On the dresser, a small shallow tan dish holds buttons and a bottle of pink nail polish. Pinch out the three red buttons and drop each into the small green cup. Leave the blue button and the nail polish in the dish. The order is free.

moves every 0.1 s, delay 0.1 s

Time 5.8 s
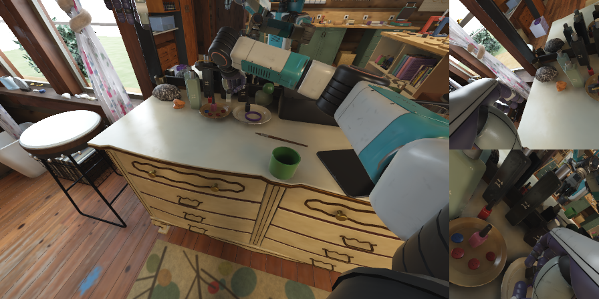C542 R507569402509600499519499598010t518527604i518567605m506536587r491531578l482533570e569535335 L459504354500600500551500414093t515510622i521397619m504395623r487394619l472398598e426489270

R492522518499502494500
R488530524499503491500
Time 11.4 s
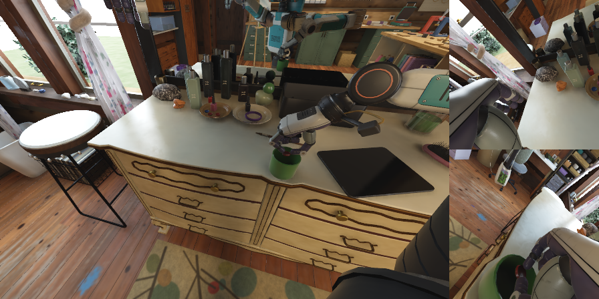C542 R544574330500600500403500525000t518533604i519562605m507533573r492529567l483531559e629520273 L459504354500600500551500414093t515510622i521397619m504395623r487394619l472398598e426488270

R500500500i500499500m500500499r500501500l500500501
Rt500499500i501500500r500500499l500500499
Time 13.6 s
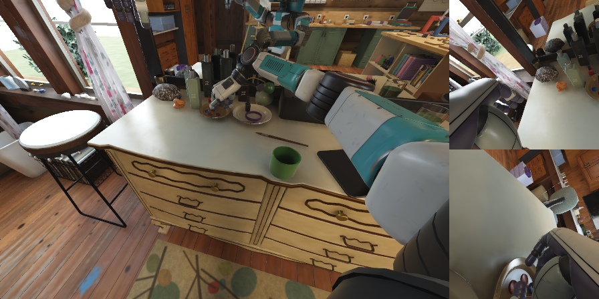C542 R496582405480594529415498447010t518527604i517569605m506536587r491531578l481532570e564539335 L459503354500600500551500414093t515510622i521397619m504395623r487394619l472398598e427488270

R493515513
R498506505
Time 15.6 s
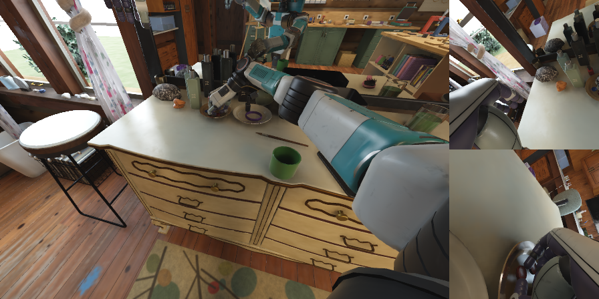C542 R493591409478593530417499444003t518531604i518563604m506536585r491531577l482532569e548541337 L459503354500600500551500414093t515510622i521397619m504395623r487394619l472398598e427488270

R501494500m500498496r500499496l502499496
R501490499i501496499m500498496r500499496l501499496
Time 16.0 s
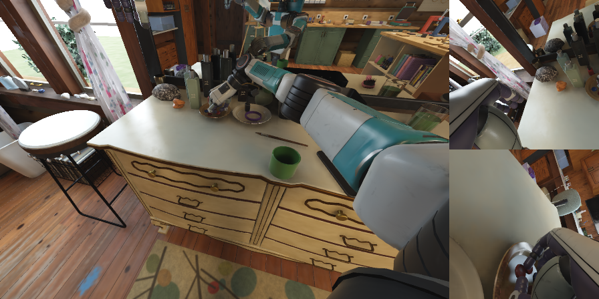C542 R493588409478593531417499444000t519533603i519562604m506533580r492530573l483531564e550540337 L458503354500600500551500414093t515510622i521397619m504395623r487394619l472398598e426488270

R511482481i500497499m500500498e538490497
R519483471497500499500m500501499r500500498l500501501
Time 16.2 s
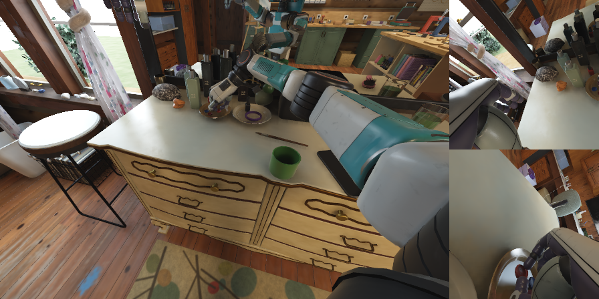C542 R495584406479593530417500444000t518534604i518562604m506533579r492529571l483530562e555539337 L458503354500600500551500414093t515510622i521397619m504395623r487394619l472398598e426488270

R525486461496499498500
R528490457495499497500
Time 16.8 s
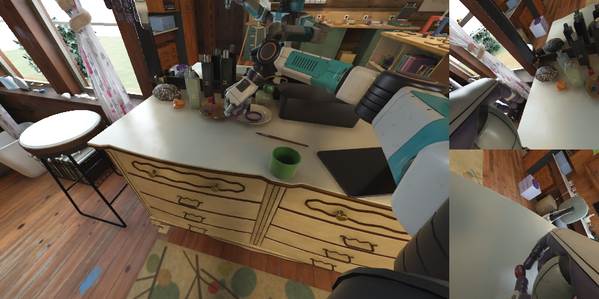C542 R512576379486597521417500444000t518534604i519561605m506534577r492529570l483531562e587535327 L459504354500600500551500414093t515510622i521397619m504395623r487394619l472398598e426488270

R528496456493499496500m500499497r500500496l501500498
R528496456493499496500
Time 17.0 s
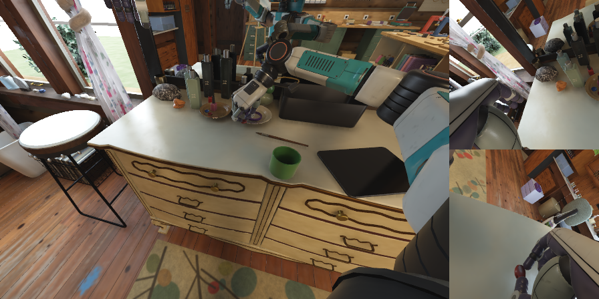C542 R519575369489598516418500443000t518534604i519561605m507533575r492529569l483531561e595534322 L459503354500600500551500414093t515510622i521397619m504395623r487394619l472398598e427488270

R528497456493499496500m500500498r500500496
R528497456494500496500
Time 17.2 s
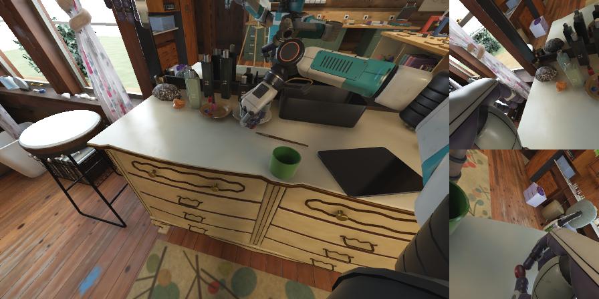C542 R525574359492599511418500443000t518534604i519561605m507533574r492529568l483531560e602533317 L459503354500600500551500414093t515510622i521397619m504395623r487394619l472398598e427488270

R528497456494500496500
R529499456494499496500
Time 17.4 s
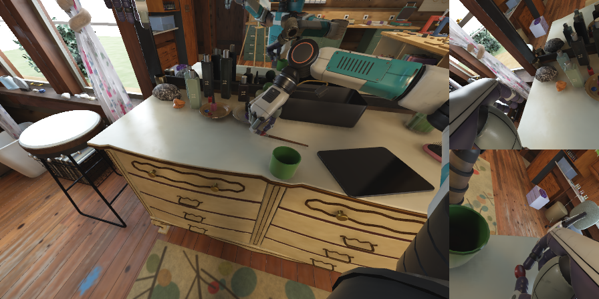C542 R531573349495600508418500443000t518534604i519561605m507533573r492529567l483531559e609531310 L459503354500600500551500414093t515510622i521397619m504395623r487394619l472398598e427488270

R528500458495499497500
R523502465496499498500
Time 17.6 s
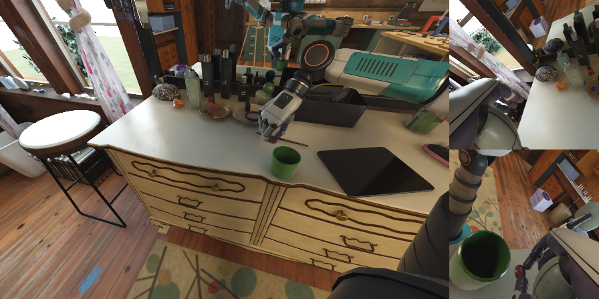C542 R538573339498600504418501442000t518534604i519561605m507533573r492529567l483531559e615528303 L459503354500600500551500414093t515510622i521397619m504395623r487394619l472398598e427488270

R517505473497499498500
R509505486
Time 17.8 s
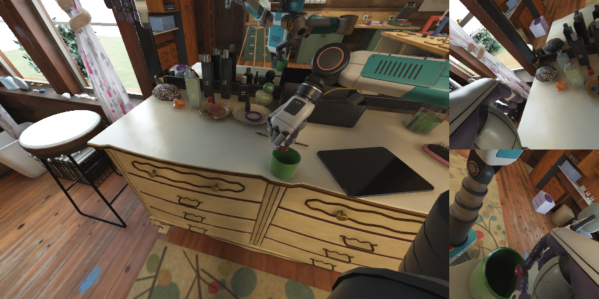C542 R542573332499600502419500442000t518534604i519561605m507533573r492529567l483531559e619526296 L459503354500600500551500414093t515510622i521397619m504395623r487394619l472398598e426488270

R503502496t500503498l501500500
R501501500499500500500m500500501l501500501
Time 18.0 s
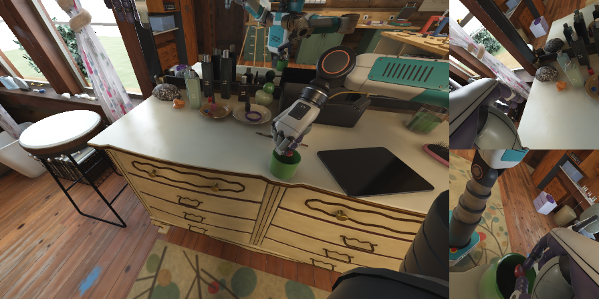C542 R544574330500600501419501442000t518534604i519561605m507533573r492529567l483531559e621524293 L459503354500600500551500414093t515510622i521397619m504395623r487394619l472398598e426488270

Rt500502499i501496498m500500502r499500500l501500502
R500501499t500501499i501497498r500500501l500500502
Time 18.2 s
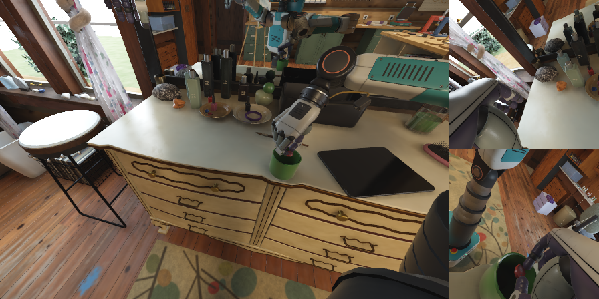C542 R544574330500600500419500442000t518534604i519561605m507533573r492529566l483531559e621524293 L459503354500600500551500414093t515510622i521397619m504395623r487394619l472398598e427488270

Ri500499500m500501500l500500501 L500500498
R500500500t500499500i499500500m500500499r500500499l500500499
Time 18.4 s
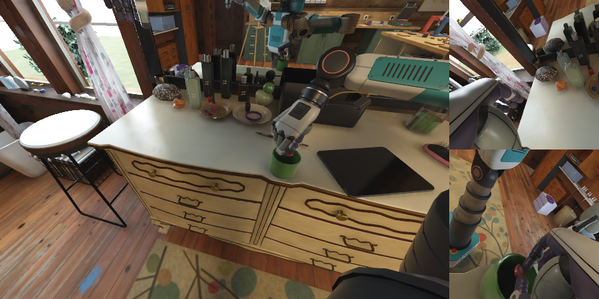C542 R544574330500600500419500442000t518534604i519562605m507533575r492529568l483531560e621525293 L459503354500600500551500414093t515510622i521397619m504395623r487394619l472398598e426488270

Ri500501500
Rt500498500i500501500 L501501500
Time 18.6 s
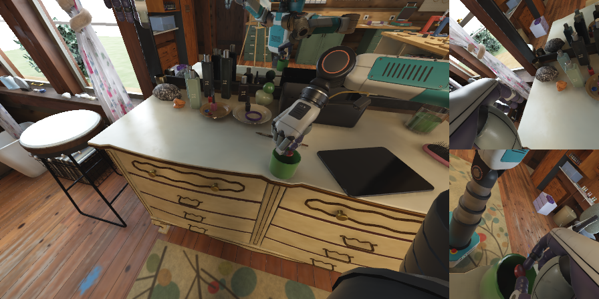C542 R544574330500600500419500442000t518533604i518562605m507533574r492529567l483531559e621524293 L459503354500600500551500414093t515510622i521397619m504395623r487394619l472398598e426488270

Rt500496500i500504500m500500504r500500503l500500502
Rt500494501i499506500m500500506r499501507l501499506
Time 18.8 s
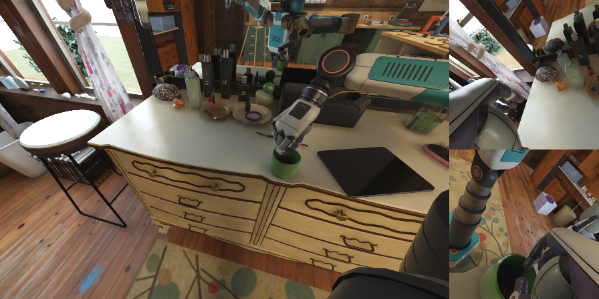C542 R544574330500600500419500442000t518532604i519562605m507533574r492529567l483531559e621524293 L459503354500600500551500414093t515510622i521397619m504395623r487394619l472398598e427488270

Rm500503509l500501508
Rt499498500m500503508r499502506
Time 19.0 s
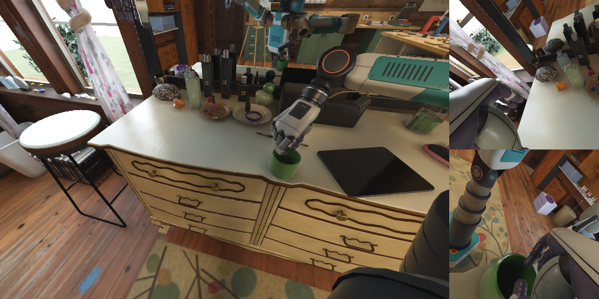C542 R544574330500600500419500442006t518528604i518566605m507533578r492530572l483530563e621524293 L459503354500600500551500414093t515510622i521397619m504395623r487394619l472398598e427488270

Rm500503506r500501503l500501504
Rr500501503l500501504
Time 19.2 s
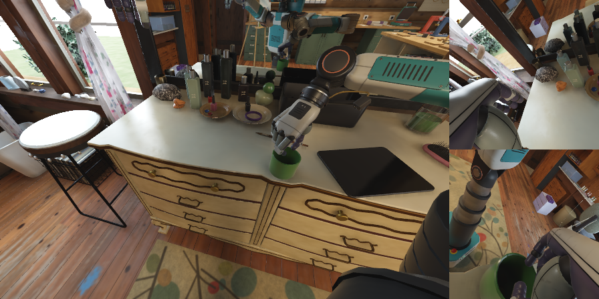C542 R544574330500600500419500442010t518527604i518568605m507535583r491531575l482531566e621524293 L459503354500600500551500414093t515510622i521397619m504395623r487394619l472398598e427488270

R500499499m500501502
R499498501
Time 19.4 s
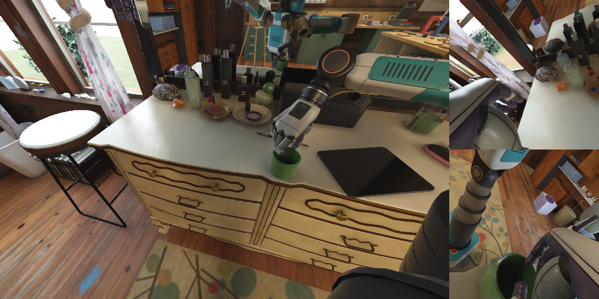C542 R544574330500600500419500442010t517527604i518568605m507536585r491531577l482531568e621524293 L459503354500600500551500414093t515510622i521397619m504395623r487394619l472398598e427488270

R493497508501502501500l500501502 L500501499
R485496518502504501500m500500501
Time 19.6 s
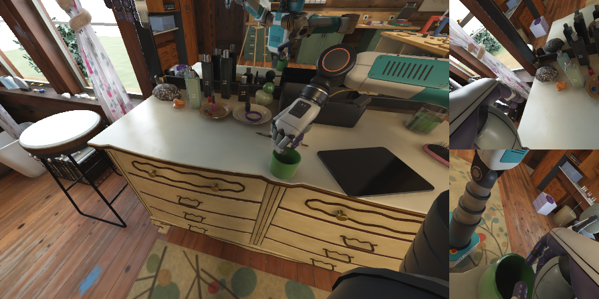C542 R544573331500600500418500442010t517527604i518568605m507536586r491531578l482532569e621525294 L459503354500600500551500414093t515510622i521397619m504395623r487394619l472398598e426488270

R478498529503506502500
R473501536504508503500
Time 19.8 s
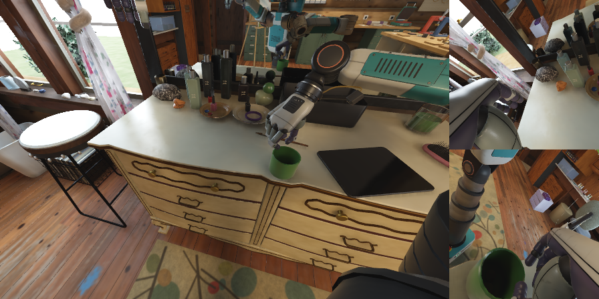C542 R539572336499600502416500445010t517527604i518568605m507536586r491532578l482532570e619526297 L459503354500600500551500414093t515510622i521397619m504395623r487394619l472398598e426488270

R471503539506511503500
R470504539507512503500
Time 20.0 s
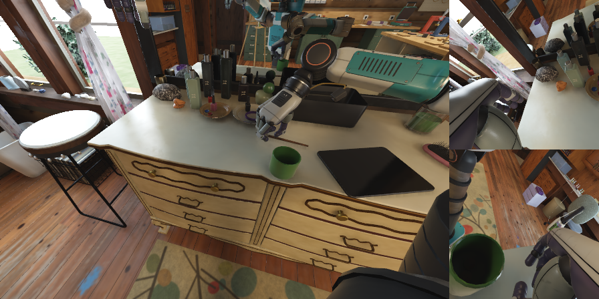C542 R533572344497600505413500451010t517527604i518568605m507536587r491532578l482532570e615528302 L459503354500600500551500414093t515510622i521397619m504395623r487394619l472398598e426488270

R470504539508513504500e483504521
R470504540508514504500
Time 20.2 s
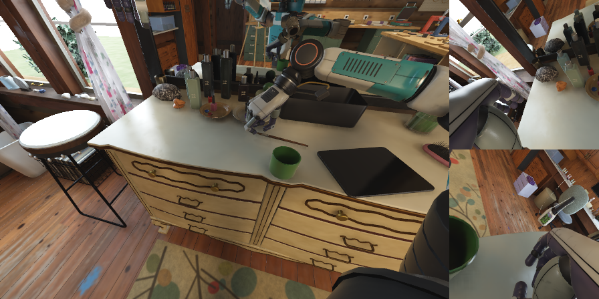C542 R526573353495599510409500460010t517527604i518568605m507536587r491532578l482532570e611530308 L459503354500600500551500414093t515510622i521397619m504395623r487394619l472398598e426488270

R470504540509514503500
R469506539509514502500
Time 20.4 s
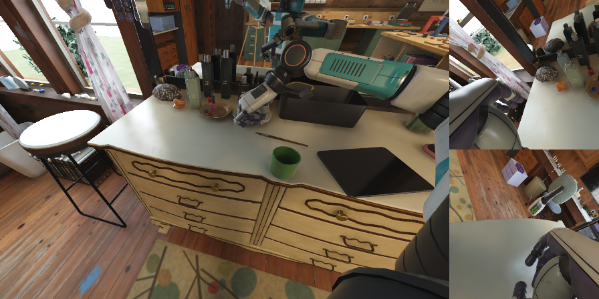C542 R520574362494598517405500470010t517527604i518568605m507536587r491532578l482532570e607531312 L459503354500600500551500414093t515510622i521397619m504395623r487394619l472398598e426488270

R469505540509515502500
R470505540510515502500
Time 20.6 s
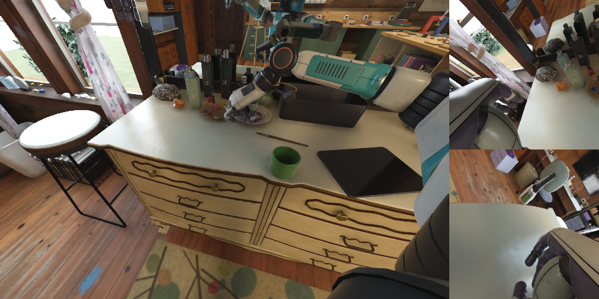C542 R513575371495597523402500480010t517527604i518568605m507536587r491532578l482532570e602533317 L459503354500600500551500414093t515510622i521397619m504395623r487394619l472398598e426488270

R470506540510514502500e475502518
R470508540510514501500
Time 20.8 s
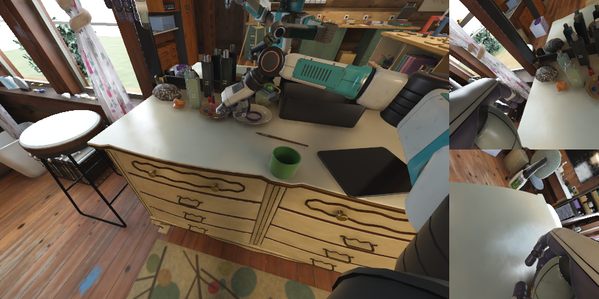C542 R506576381497595530400500491010t517527604i518568605m507536587r491532578l482532570e597534321 L459503354500600500551500414093t515510622i521397619m504395623r487394619l472398598e426488270

R470509540509513500500
R470511540508512500500
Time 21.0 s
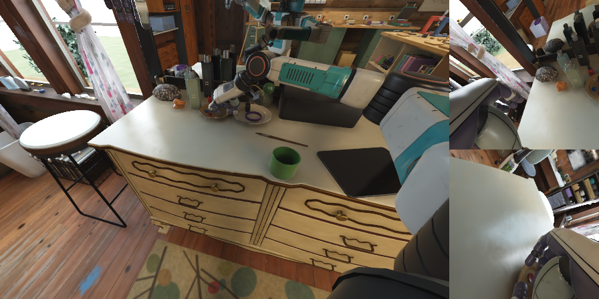C542 R499577390500593536400500502010t517527604i518568605m507536587r491532578l482532570e590535325 L459504354500600500551500414093t515510622i521397619m504395623r487394619l472398598e426489270

R472513539508511500500
R474516536507510499500
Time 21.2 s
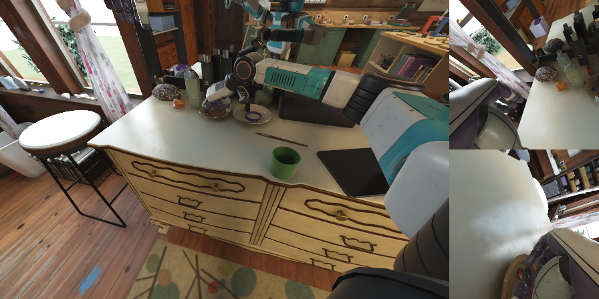C542 R493580399504591541401499510010t517527604i518568605m507536587r491532578l482532570e582537330 L459504354500600500551500414093t515510622i521397619m504395623r487394619l472398598e426489270

R481519529505507499500e470504510
R487519520504504500500
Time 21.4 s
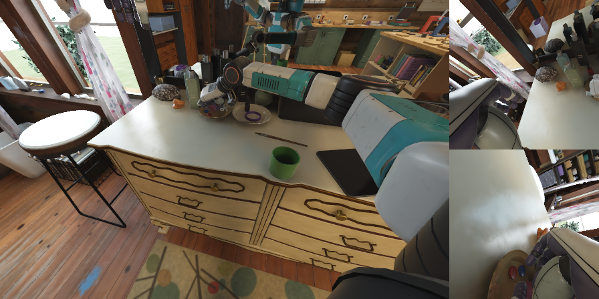C542 R487583407507590544401500517010t517527604i518568605m507536587r491532578l482532570e573539333 L458504354500600500551500414093t515510622i521397619m504395623r487394619l472398598e426489270

R495511510
R499505502
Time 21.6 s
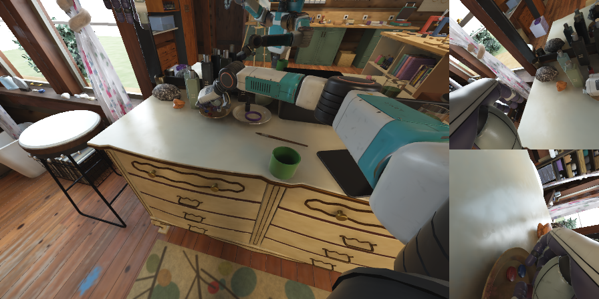C542 R485587410508589545402499519010t517527604i518568605m507536587r491532578l482532570e568540334 L458504354500600500551500414093t515510622i521397619m504395623r487394619l472398598e426489270

R501501500
hold
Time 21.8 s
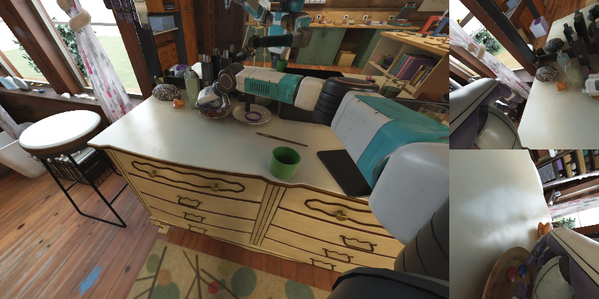C542 R485587411508588546402499519010t517527604i518568605m507536587r491532578l482532570e567541334 L458504354500600500551500414093t515510622i521397619m504395623r487394619l472398598e426489270

hold
hold
R501509499
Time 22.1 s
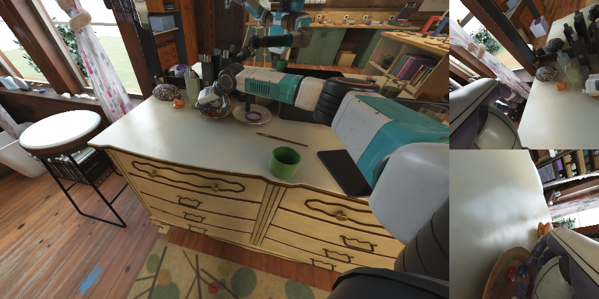C542 R485587411508588546402499519010t517527604i518568605m507536587r491532578l482532570e568541334 L458504354500600500551500414093t515510622i521397619m504395623r487394619l472398598e426489270

R501516499
R501512500
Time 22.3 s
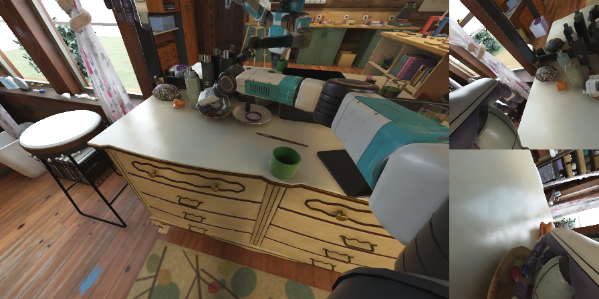C542 R486590411508588546402499519010t517527604i518568605m507536587r491532578l482532570e568541334 L459504354500600500551500414093t515510622i521397619m504395623r487394619l472398598e426489270

hold
hold
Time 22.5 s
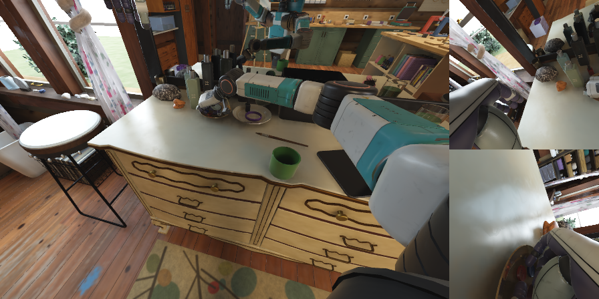C542 R485591411508588546402499519010t517527604i518568605m507536587r491532578l482532570e568542334 L459504354500600500551500414093t515510622i521397619m504395623r487394619l472398598e426489270

Rt500504500i500497500
Rt500505500i500496500
hold
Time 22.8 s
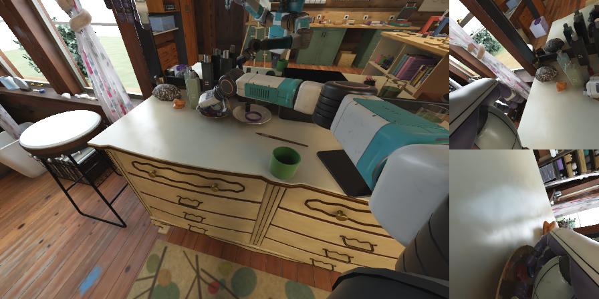C542 R486591411508588546402499519009t517528604i518568605m507536587r491532578l482532570e568542334 L459504354500600500551500414093t515510622i521397619m504395623r487394619l472398598e426489270

Ri500496500
Ri501496500
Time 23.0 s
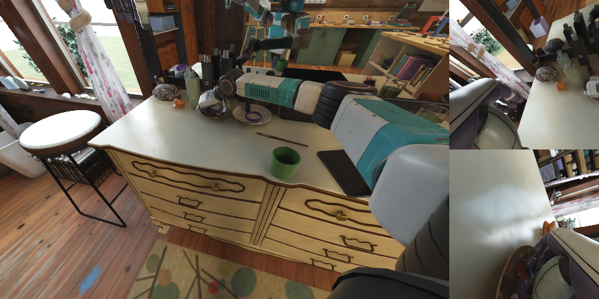C542 R486591411508588546402499519004t517531604i518565605m507536587r491532578l482532570e568542334 L459504354500600500551500414093t515510622i521397619m504395623r487394619l472398598e426489270

Rt500497500i500499500
Rt501500499i501498499m500499498r500499498l501500499
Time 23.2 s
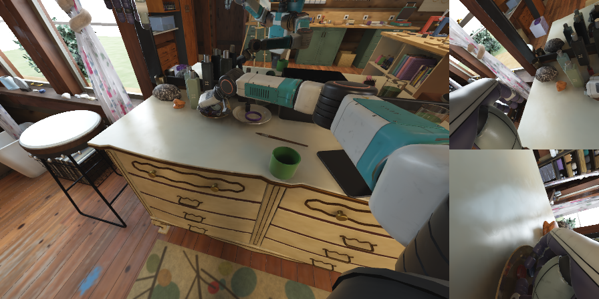C542 R485591411508588546402499519004t517532604i518564605m507536587r491532578l482532570e568542334 L459504354500600500551500414093t515510622i521397619m504395623r487394619l472398598e426489270

Rt501502498i501497498m500498496r500499496l501499496
R501500499t501504498i501496498m500498496
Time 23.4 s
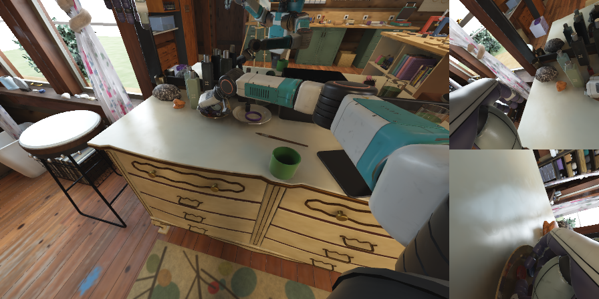C542 R486591411508588546402499519004t517531604i518563604m507536586r491531578l482532569e568542334 L459504354500600500551500414093t515510622i521397619m504395623r487394619l472398598e426489270

R501496499m500498496r500499496l501499496
R499492499t500503499i500497499m500498496r500499496l501500496
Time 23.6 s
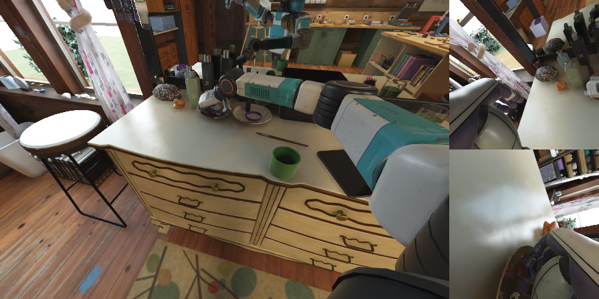C542 R486591411508588546402499519001t518532603i519562603m507535583r491531575l482531566e568542334 L459504354500600500551500414093t515510622i521397619m504395623r487394619l472398598e426489270

R499489498t500501500i500499500m500498496r500499496
R503486494i500498500m500499496r500499496
